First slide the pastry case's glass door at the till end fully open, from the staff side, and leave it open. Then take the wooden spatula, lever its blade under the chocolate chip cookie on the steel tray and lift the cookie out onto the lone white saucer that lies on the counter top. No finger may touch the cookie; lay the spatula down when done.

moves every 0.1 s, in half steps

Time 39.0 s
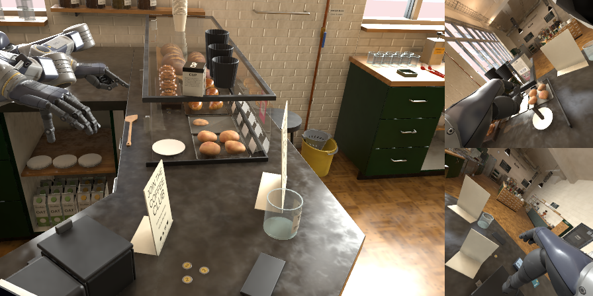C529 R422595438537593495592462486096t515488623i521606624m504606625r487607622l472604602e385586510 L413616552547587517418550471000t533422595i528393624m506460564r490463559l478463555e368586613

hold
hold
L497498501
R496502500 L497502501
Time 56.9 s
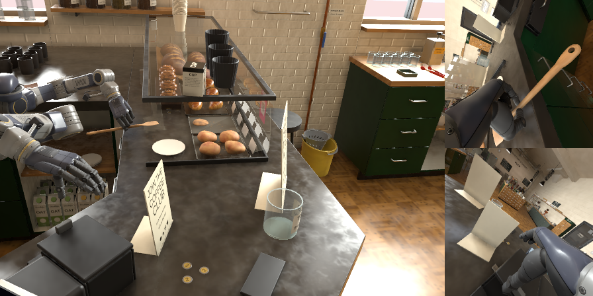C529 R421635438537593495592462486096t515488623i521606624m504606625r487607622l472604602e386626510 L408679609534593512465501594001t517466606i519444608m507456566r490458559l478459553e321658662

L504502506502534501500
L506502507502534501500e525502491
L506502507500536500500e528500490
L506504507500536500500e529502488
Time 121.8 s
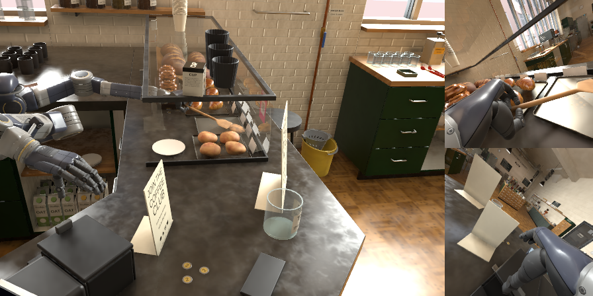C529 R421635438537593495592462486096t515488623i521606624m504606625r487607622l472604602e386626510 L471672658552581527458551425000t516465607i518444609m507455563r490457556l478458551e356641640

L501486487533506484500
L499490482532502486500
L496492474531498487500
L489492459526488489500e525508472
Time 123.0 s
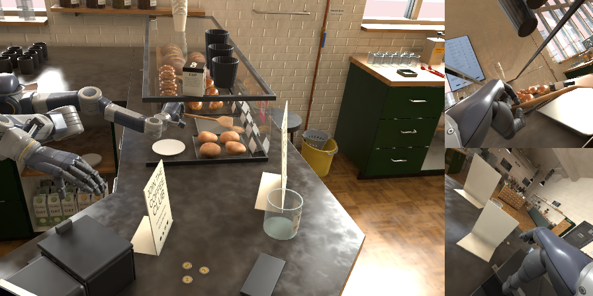C529 R422635438537593495592462486096t515488623i521606624m504606625r487607622l472604602e386626510 L466669630534561571494577437000t517465606i518444608m507455563r490457556l478458551e374648605

L490510498471490492500
L495512513466498492500
L497510516468500493500
L495504511480500496500
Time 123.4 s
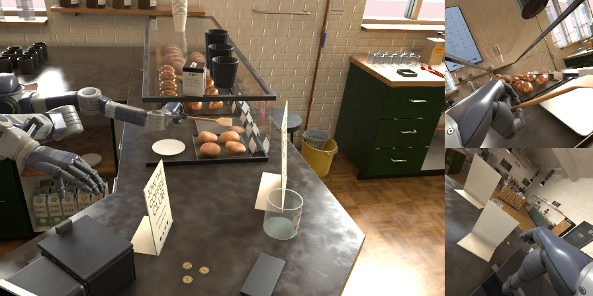C529 R421635438537593495592462486096t515488623i521606624m504606625r487607622l472604602e386625510 L466673630535574557501560420000t517465606i518444608m507455563r490457556l478458551e374647607

hold
hold
L498498499
hold
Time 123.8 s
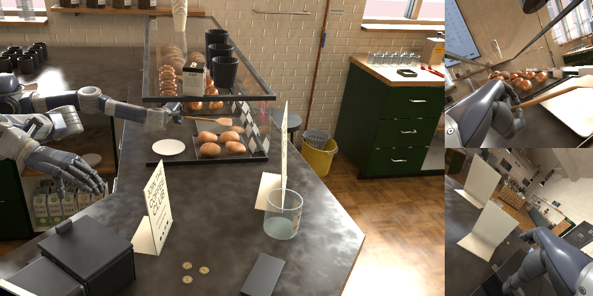C529 R421635438537593495592462486096t515488623i521606624m504606625r487607622l472604602e386625509 L465673631535576555501558419000t517465606i518444608m507455563r490457556l478458551e373647608

hold
hold
Lt503484492i504517487
hold
L495498502
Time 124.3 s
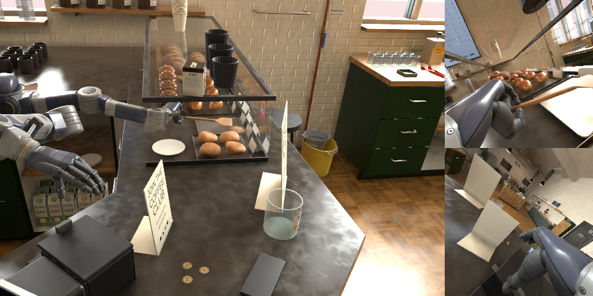C529 R421635438537593495592462486096t515488623i521606624m504606625r487607622l472604602e386625509 L466673631535576555501558419000t517465607i519444608m507455563r490457556l478458551e373647608

hold
hold
hold
L498500519497510501500
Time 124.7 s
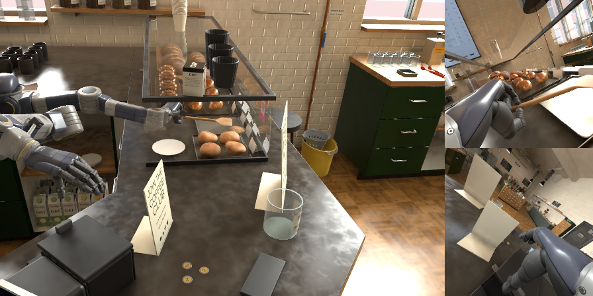C529 R421635438537593495592462486096t515488623i521606624m504606625r487607622l472604602e386625509 L466673631536576554500558418000t517465607i519444608m507455563r490457556l478458551e373647608

L500502541493518501500
L498504560491524501500e468490584
L499504569490530502500e459488591
L500502572490532502500
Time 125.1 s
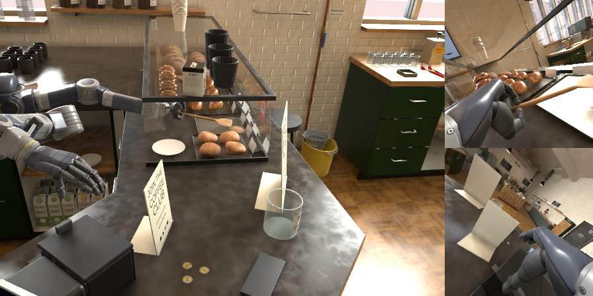C529 R421635438537593495592462486096t515488623i521606624m504606625r487607622l472604602e386625509 L466674644544580541482552417000t517465607i519444608m507455563r490457556l478458551e366645626

L501502570490532502500
L501504568490532502500
L502504566490530502500
L506504553489524506500e472500529
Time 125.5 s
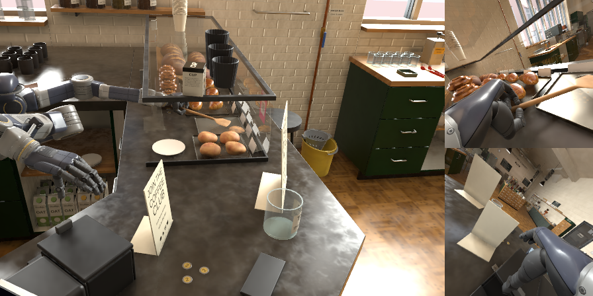C529 R421635438537593495592462486096t515488623i521606624m504606625r487607622l472604602e386625509 L467676658549584524462545419000t517465607i519444608m507455563r490457556l478458551e355646641

L510506537492518509500
L514504519493512510500
L511504505496506509500
L504502500
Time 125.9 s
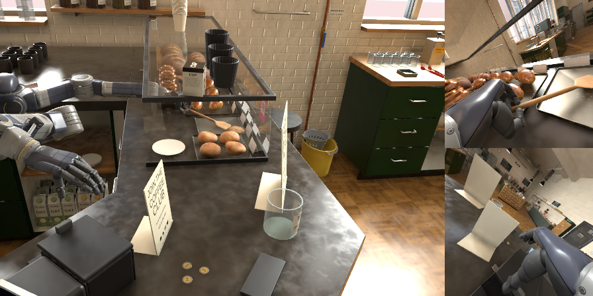C529 R421635438537593495592462486096t515488623i521606624m504606625r487607622l472604602e386626509 L470677662544588517453539421000t517465607i519444608m507455563r490457556l478458551e356646641

hold
hold
hold
L503498497
L509498493
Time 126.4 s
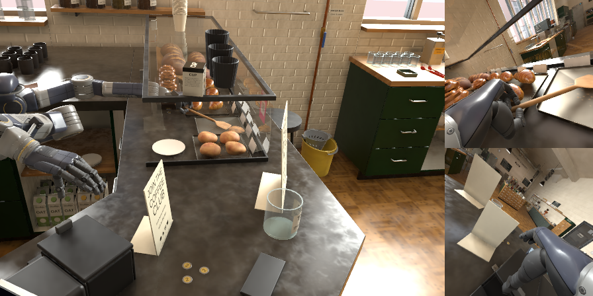C529 R421635438537593495592462486096t515488623i521606624m504606625r487607622l472604602e386626509 L471677662544588517453539421000t517465607i519444608m507455563r490457556l478458551e356646640

L509492493
L510488498t503485492i504517486
L508484501
L503484503
